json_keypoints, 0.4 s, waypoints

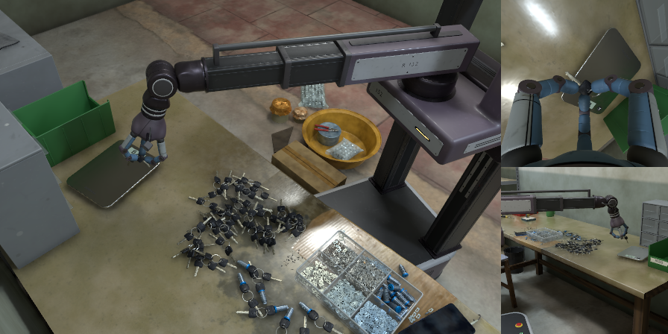R 855 -128 102, 34 0 -94, 63 -74 23, 17, tips 0 -18 132, 18 9 132, -10 6 132. Camera 921 686 905, -30 -62 -73, -92 40 4
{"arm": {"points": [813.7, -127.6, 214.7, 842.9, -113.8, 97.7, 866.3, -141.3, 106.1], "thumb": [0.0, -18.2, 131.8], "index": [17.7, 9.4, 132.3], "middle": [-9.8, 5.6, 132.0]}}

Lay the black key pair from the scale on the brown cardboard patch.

{"arm": {"points": [668.3, -48.3, 219.4, 714.9, -25.4, 110.6, 722.9, -46.1, 112.0], "thumb": [0.0, -16.0, 130.6], "index": [12.6, 7.7, 129.6], "middle": [-6.0, 4.4, 130.2]}}
